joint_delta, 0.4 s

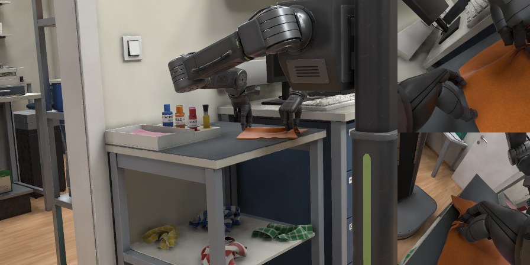R joints 57 80 -87 130 96 -45 -53, 313 -210 818, 0 -1 -100, 0 100 -1, 0, tips 15 38 101, 19 51 105, 5 47 103, -8 36 47, -18 35 42. L joints 71 11 -91 92 58 -51 23, 462 -136 830, 0 1 -100, -44 90 1, 56, tips 12 -5 105, 20 -74 106, 5 -73 105, -8 -34 56, -18 -33 50. Torso joints 679. Base. Camera -671 1260 1095, 69 -71 -15, -72 -69 -5

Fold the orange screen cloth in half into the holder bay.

R500500500500499500501500t505533476i497477489m500483490r500500500l500500500 L489494495493488511499500t500500500i500500500m500500500r500500499l500500500 B500500500
